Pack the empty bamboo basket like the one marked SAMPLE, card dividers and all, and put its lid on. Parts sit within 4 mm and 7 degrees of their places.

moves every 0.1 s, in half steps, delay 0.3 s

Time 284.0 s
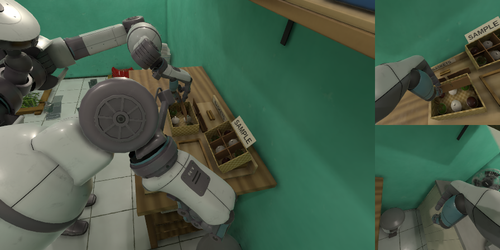C542 R517595287500600500589500455004t521540653i524576654m509554593e401590249 L505628431509600503410509458000t522454653i525434655m508446589e440588528

hold
hold
hold
hold
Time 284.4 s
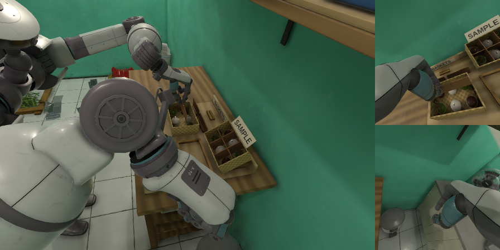C542 R517595287500600500589500455004t521540653i524576654m509554593e400590249 L505629431509600503410509458000t522454653i525434655m508446589e440588528

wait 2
L502504499501502502500
L504510499505502505500
L502514499505500505500
L501512496503500503500
L501512498504500501500
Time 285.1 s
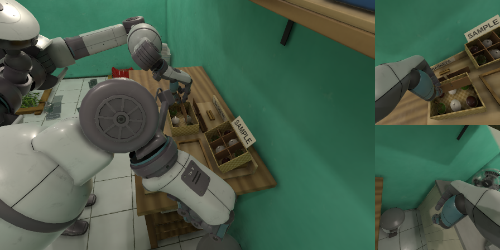C542 R517595287500600500589500455004t521540653i524576654m509554593e400590249 L505629431507600504409508459000t522454653i525434655m508446589e440588527

L501510498504500501500
L501510498
L501508498498500499500
L501508498496500499500
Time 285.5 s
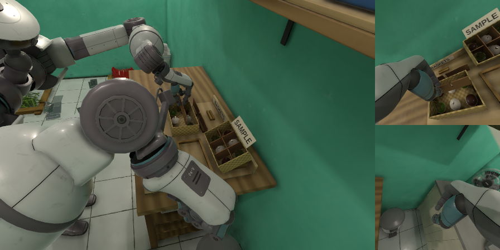C542 R517595287500600500589500455004t521540653i524576654m509554593e400590249 L506632431505600507409508459000t522454653i525434655m508446589e441589525

L500506500496500499500
L499506502496500499500
L499506504494500498500
L499508504494500498500
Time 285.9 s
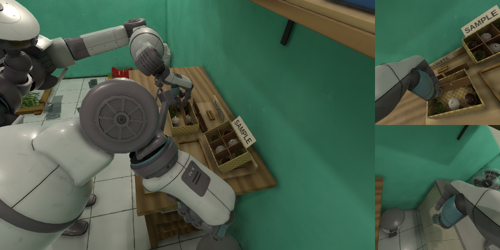C542 R517595287500600500589500455004t521540653i524576654m509554593e400590249 L506634430505600506409507459000t522454653i525434655m508446589e441590526

L499510504494500498500
hold
L499502502498500499500
hold
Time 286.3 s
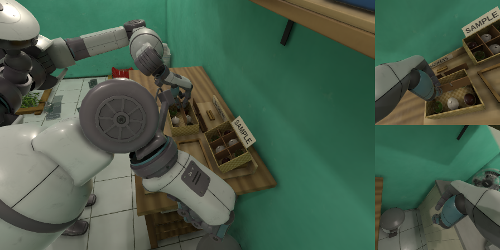C542 R517595287500600500589500455004t521540653i524576654m509554593e400590249 L506635431506600502409507459000t522454653i525434655m508446589e440593528

hold
hold
hold
hold
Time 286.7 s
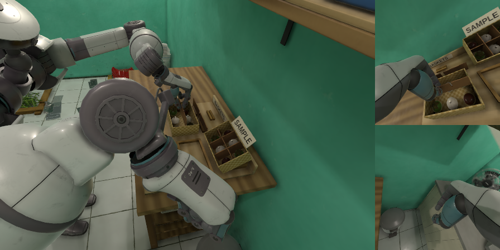C542 R517595287500600500589500455004t521540653i524576654m509554593e400590249 L506636431507600501409507459000t522454653i525434655m508446589e440593529

L500502500
L500506500
L500512500
L500514500
L500516500
L500518500
L500522500e499502504
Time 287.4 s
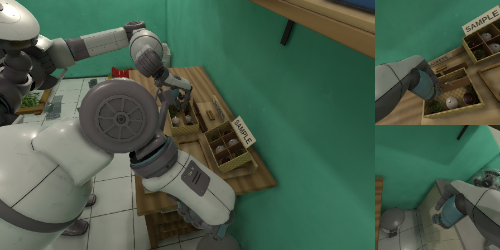C542 R517595287500600500589500455004t521540653i524576654m509554593e400590249 L506638431507600501409507459000t522454653i525434655m508446589e440594529

L500524500e499502504
L498524499e502514501
L500522500e502516499
L500518500e499506502
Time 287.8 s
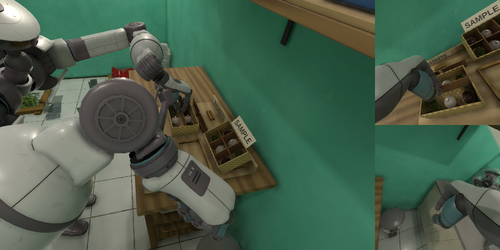C542 R517595287500600500589500455004t521540653i524576654m509554593e401590249 L506643431507600501409507459000t522454653i525434655m508446589e440596529

L500508500
hold
hold
hold
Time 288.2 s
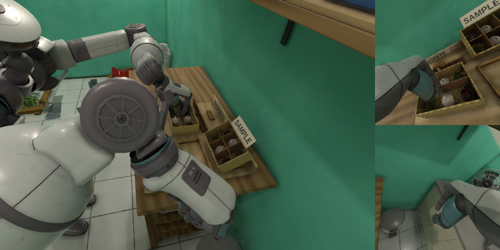C542 R517595287500600500589500455004t521540653i524576654m509554593e401590249 L506646431507600501409507459000t522454653i525434655m508446589e440597530

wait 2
Li500502500m500500499
Lt500499500i500501500m500500499
Lt500501500i500500499m500500501
Li500500499m500500501
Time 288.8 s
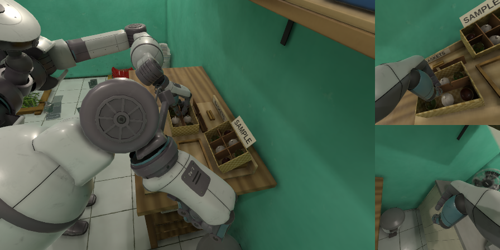C542 R517595287500600500589500455004t521540653i524576654m509554593e401590249 L505646431507600501409507459000t522454653i525434655m508446589e440597530

Lt500501500i499497500
Li499495501
Lt500502500i498488502
Lt500505500i498483501m500500501
